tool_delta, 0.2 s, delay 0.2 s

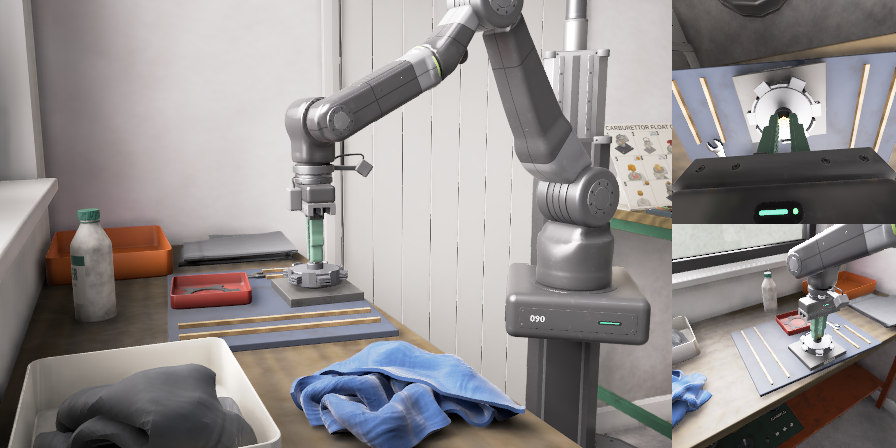R -38 232 1110, 0 100 0, 25 0 -97, 13. Camera 312, 0 16 99, 100 1 0

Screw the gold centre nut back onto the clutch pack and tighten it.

R500500500500500599487
